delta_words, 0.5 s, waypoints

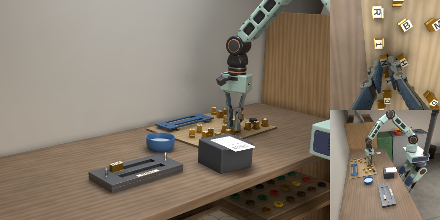R 253 451 1578, 0 100 0, -84 -1 54, 14. Base. Camera 1298, 1 25 97, 100 -2 0

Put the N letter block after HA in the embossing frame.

R left 17 up 49 near 18 cw 1 close 7 B500500500
